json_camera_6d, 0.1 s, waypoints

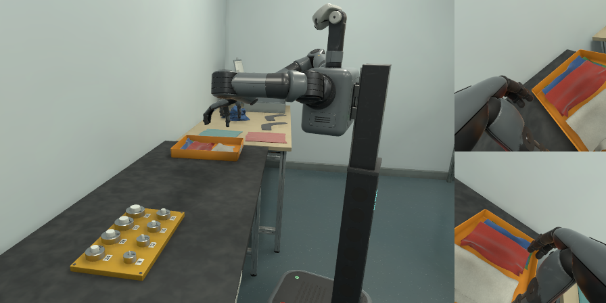R 18 -204 1851, -11 97 23, -97 -16 19, 82, tips 16 -3 124, 28 96 125, 6 96 125, -17 96 121. L -45 -140 1627, -7 92 38, 95 18 -26, 82, tips 17 3 124, 28 -96 125, 6 -96 124, -17 -96 121. Base. Camera 523, 2 -96 -28
{"right": {"position": [0.018, -0.204, 1.851], "rotation": [-0.217, 0.205, -0.954, -0.970, -0.159, 0.186], "gripper": 0.082, "thumb": [0.016, -0.003, 0.124], "index": [0.028, 0.096, 0.125], "middle": [0.006, 0.096, 0.125], "ring": [-0.017, 0.096, 0.121]}, "left": {"position": [-0.045, -0.140, 1.627], "rotation": [0.312, -0.341, 0.887, 0.947, 0.183, -0.263], "gripper": 0.082, "thumb": [0.017, 0.003, 0.124], "index": [0.028, -0.096, 0.125], "middle": [0.006, -0.096, 0.124], "ring": [-0.017, -0.096, 0.121]}, "base": [0.000, 0.000, 0.000]}

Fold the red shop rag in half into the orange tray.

{"right": {"position": [0.038, -0.211, 1.838], "rotation": [-0.207, 0.205, -0.957, -0.972, -0.149, 0.179], "gripper": 0.091, "thumb": [0.016, -0.007, 0.124], "index": [0.028, 0.100, 0.125], "middle": [0.006, 0.100, 0.124], "ring": [-0.017, 0.100, 0.121]}, "left": {"position": [-0.035, -0.144, 1.605], "rotation": [0.337, -0.330, 0.882, 0.938, 0.197, -0.285], "gripper": 0.089, "thumb": [0.017, 0.006, 0.124], "index": [0.028, -0.098, 0.125], "middle": [0.006, -0.099, 0.124], "ring": [-0.017, -0.099, 0.121]}, "base": [0.000, 0.000, 0.000]}
